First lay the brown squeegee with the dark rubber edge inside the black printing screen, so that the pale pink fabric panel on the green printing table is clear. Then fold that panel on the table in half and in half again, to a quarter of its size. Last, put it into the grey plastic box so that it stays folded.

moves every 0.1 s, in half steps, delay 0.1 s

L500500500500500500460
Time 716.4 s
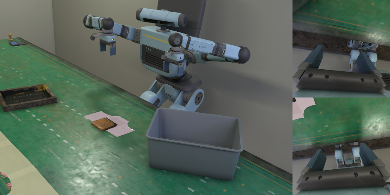C524 R449650749500600500434500575094e409620839 L545653677500600500434500575094e641628695

L484512493500500500460
L460532481500500500460e465492483
L438548471500500500460e447490475
L423560465500500500460e433490471
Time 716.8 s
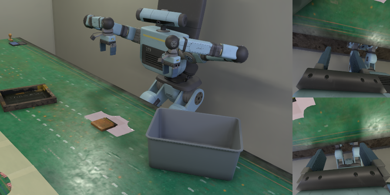C524 R449650749500600500434500575094e409620840 L539657674500600500434500575054e638627694

L418562464500500500460
L417562462500500500473
L417562462
L417564462
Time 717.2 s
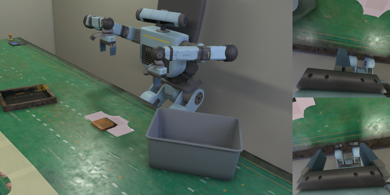C524 R449650749500600500434500575094e409620839 L521671666501600500434500575000e621624687

L417562462e414496482
L417562462e409498485
L418562464e408508487
L419562463e407518490
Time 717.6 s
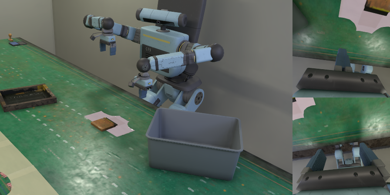C524 R449650749500600500434500575094e409620839 L503686657501600501434500575000e601624683

L418562461e405524494
L417562462e402530497
L417562462e401536503
L419564463e401544507
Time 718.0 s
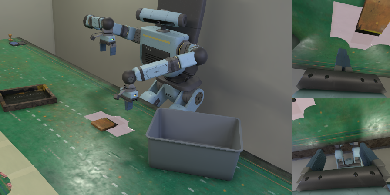C524 R449650749500600500434500575094e409620840 L485700649501600501434500575000e579629681

L422568463e404552513
L428570465e404558517
L438564471e416556522
L451554477e432552522
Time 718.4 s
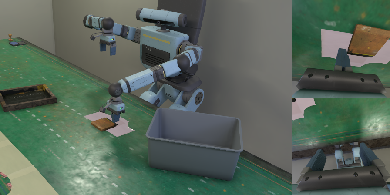C524 R449650749500600500434500575094e409620840 L468715641501600501434500575000e557641684

L469534485e457532517
hold
hold
hold
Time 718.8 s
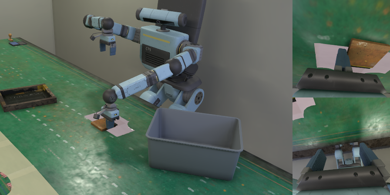C524 R448650749500600500434500575094e409619840 L463721639501600500434500575000e546648687

L499500498
hold
hold
L499504498
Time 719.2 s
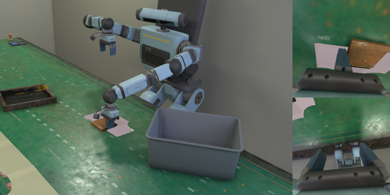C524 R448650749500600500434500575094e409619840 L463721639500600500434500575000e546648687

L499508498
L499510498
L500508496
L500508496
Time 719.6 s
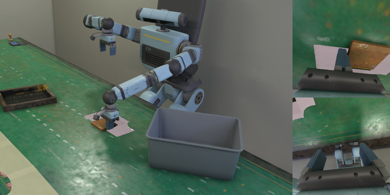C524 R449650749500600500434500575094e409619840 L463723638500600500434500575000e545649688

L499508498
L499510498
L501510497
L499510498
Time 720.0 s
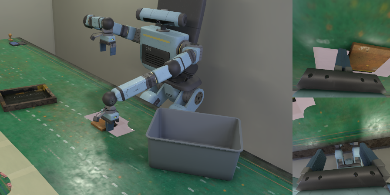C524 R449650749500600500434500575094e409619840 L462725638500600500434500575000e545651688

L499510498
L500508500
L500508500
L500500500
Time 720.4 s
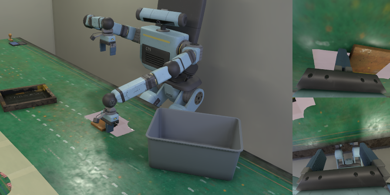C524 R449650749500600500434500575094e409619840 L462727637500600500434500575000e544652688

hold
hold
hold
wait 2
L500496500
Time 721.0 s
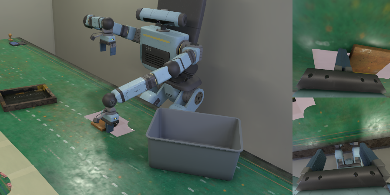C524 R449650749500600500434500575094e409619840 L462727638500600500434500575000e544653688

L500492500
hold
hold
L500500500
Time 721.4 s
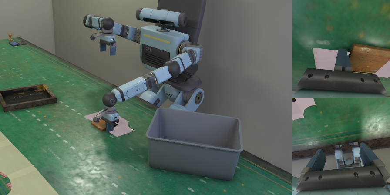C524 R449650749500600500434500575094e409619840 L462725638500600500434500575000e544652688

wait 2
L497500506
L492502511
L491502512499498503500
L489502513
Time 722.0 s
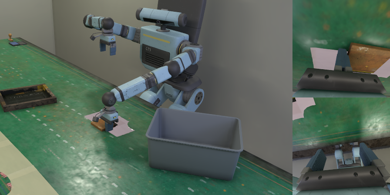C524 R449650749500600500434500575094e409619840 L461726639500600500433500575000e544652688

L479500528500506500500
L465500545500512500500
L460500555500512500500e478492510
L460500559500512500500e476488511
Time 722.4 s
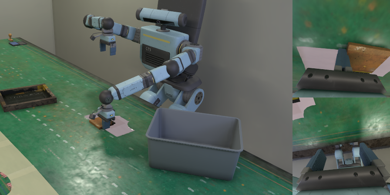C524 R449650749500600500434500575094e409619840 L456726647499600500437500578000e543651689

L462500563500510500500e483492510
L463498564500508500500e483494510
L466500562500506500500e481490511
L466500562500504500500e477488513
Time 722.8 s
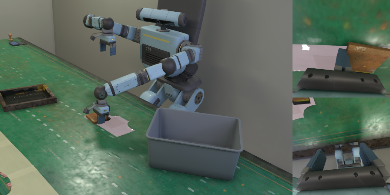C524 R449650749500600500434500575094e409619840 L447726660500600499443500582000e538649691

L467500564500504500500
L468500566
L468500566
L470500565e475490516
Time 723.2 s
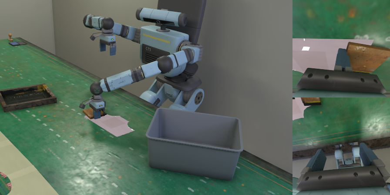C524 R449650749500600500434500575094e409619840 L440726675500600499445500583000e534647694

L471500567
L471500567
L471500567
L473500566502498499500e473492522
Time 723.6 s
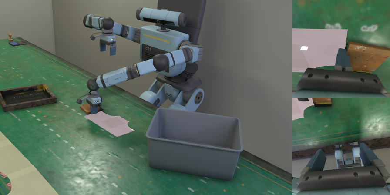C524 R449650749500600500434500575094e409619840 L433726690500600499445500583000e528646698

L471500567
L469500568500496500500
L469502568500494500500
L472502564500494500500
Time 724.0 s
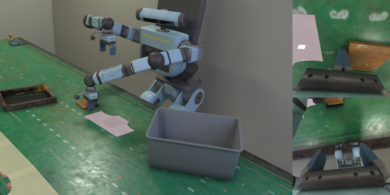C524 R449650749500600500434500575094e409619840 L427726705500600500443500582000e522645703

L474500560500494500500e475496525
L476500552501496502500e474496524
L487502530e487494514
L496502509500498500500e496500505
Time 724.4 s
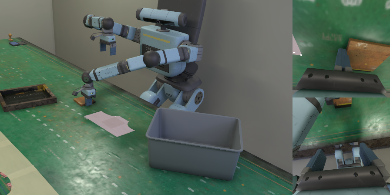C524 R449650749500600500434500575094e409619839 L422726716500600500440500580000e516645708

L500500500e500502500
hold
hold
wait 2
L501500497
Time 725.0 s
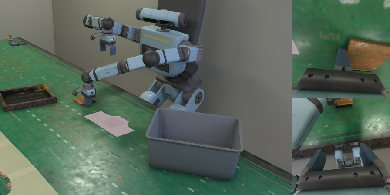C524 R448650749500600500434500575094e409619840 L421726717500600500439500579000e515645709

hold
hold
hold
R489528485500500500460 L509474488
R477558472500502500460 L519448473
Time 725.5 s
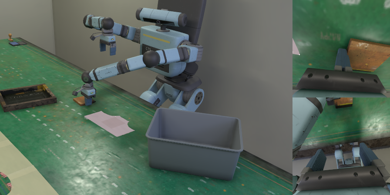C524 R449650749500600500434500575094e409619840 L421726717500600500439500579000e515645709

R471578461500502500460 L532444450500498500500e538464470
R467586457500502500460 L542452431500496500500e547466465
R465590453500502500460 L549462420500496500500e552474462
R465590453500502500461 L552472413502494499500e556484462
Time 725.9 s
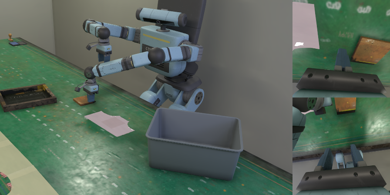C524 R442666741500600500435500576039e408628835 L428714707499600499438500578000e524637702

R466590455498502501500 L552476413502494499500e554488465
R466590455498504501500 L551478414500494500500e551490469
R465588453 L550478417500494500500e549490473
R465588453 L548478418500496500500
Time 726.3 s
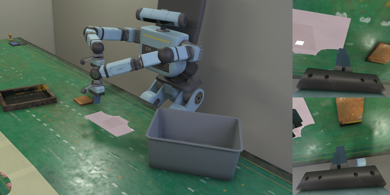C524 R435686731500600500436500577000e411639828 L440709688499600500435500576000e536634694

R466590455498502501500 L540482432500496500500
R467592457498504501500e528546464 L530488451499496498500
R468592459500504500500 L513494474
R470586462 L504498491
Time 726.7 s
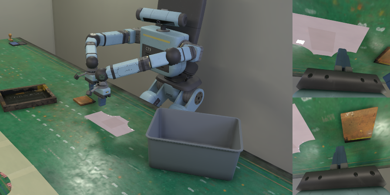C524 R427706721500600500438500578000e416651820 L449705673500600500432500574000e544634690

R476574470498502501500 L500500500
R483556478
R493528488498502501500
R498508497
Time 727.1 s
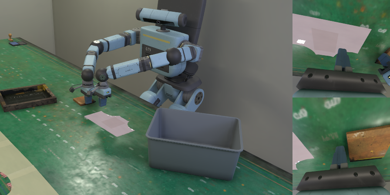C524 R422722715500600501439500579000e423661813 L449704671500600500432500573000e545634690

hold
hold
hold
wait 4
R498504505
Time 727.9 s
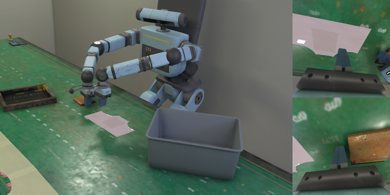C524 R421724714500600500440500580000e424662813 L449704672500600500432500573000e544634690

R496506509
R493508513
R493508516
R486506533500494500500e469492531
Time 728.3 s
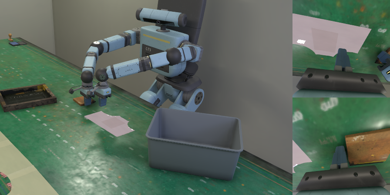C524 R421725715500600500440500580000e422662814 L449704672500600500432500573000e544634690

R479502553500488500500
R470500565500484500500 L499500503
R467500569502482499500
R463500569502482499500
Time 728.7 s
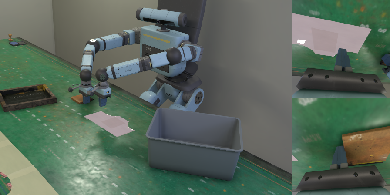C524 R417726724500600500435500576000e413661824 L449704672500600500432500573000e544633690

R462500567500480500500e456490561
R461500565500478500500e461488565
R461502565502476499500e466492558
R461502561502472499500
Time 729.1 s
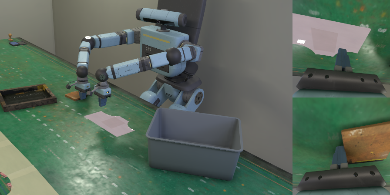C524 R408726741500600500423500563000e403659839 L449704672500600500432500573000e544633690

R460502559500468500500
R462498551500466500500
R468500545500468500500
R470500540500468500500
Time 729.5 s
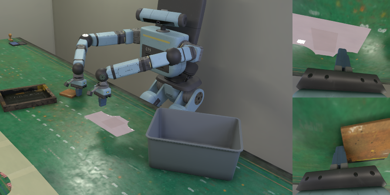C524 R400726754500600500410500543000e397658852 L449704672500600500432500573000e545634690

R471500534502468499500e489494534
R474500531502466499500e491490525
R474500528500466500500
R475502525500468500500
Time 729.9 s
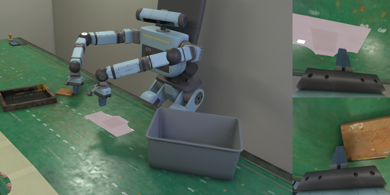C524 R393726762500600500402500519000e394657860 L449704672500600500432500573000e544634690

R474502524500468500500
R473500522501466502500
R475500521501468502500
R476500518500468500500
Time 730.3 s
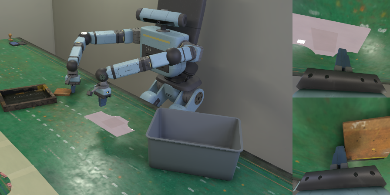C524 R388726767500600500400500493000e393658865 L449704672500600500432500573000e544634690

R473502517500466500500
R469502515500468500500e498494513
R470500512500468500500
R472500511500466500500
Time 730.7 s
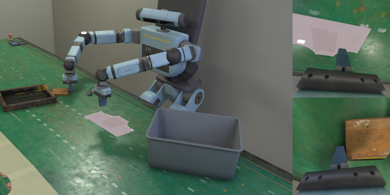C524 R382726771500600500405500468000e392658868 L449704672500600500432500573000e544633690

R474500510500470500500
R482500505500482500500
hold
hold
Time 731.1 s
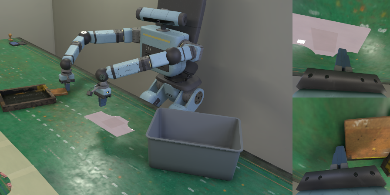C524 R377726774501600500414501449000e392658870 L449705672500600500432500573000e544633690

hold
R496502493
R490500487
R486500483
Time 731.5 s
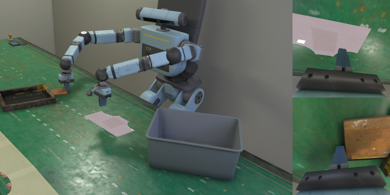C524 R376726773500600500414501449000e392658869 L449704672500600500432500573000e544633690

R488500484
R492496491
R495488496
R496480497
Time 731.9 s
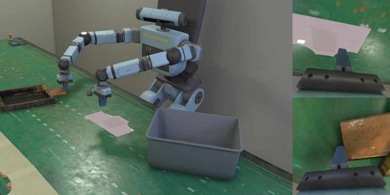C524 R374725770500600501414501449000e392658866 L449704672500600500432500573000e544633690

R496474497
R494468497
R490464494e500478496
R483458491e502472495
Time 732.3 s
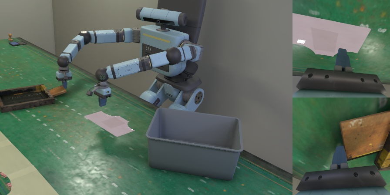C524 R373719770500600500414501449000e392656866 L449704672500600500432500573000e544633690

R480454488
R475454484
R469458481
R463462479
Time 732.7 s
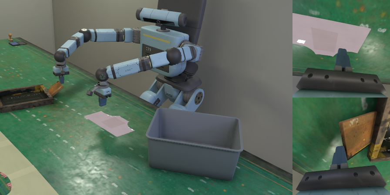C524 R368709767501600500414501449000e393651863 L449704672500600500432500573000e544633690

R462468478
R462474478
R462480478
R462488478
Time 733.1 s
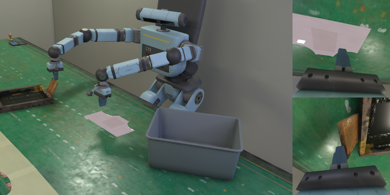C524 R360702762501600500414501449000e395649856 L449704672500600500432500573000e544633690

R464492477
R467496477
R471498482
R482494489
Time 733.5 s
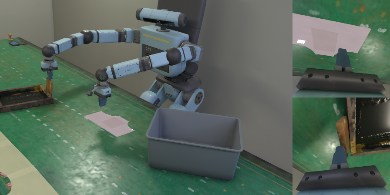C524 R353700758501600500414501449000e399650846 L449704672500600500432500573000e544633690

R494490497
R500490500
hold
hold
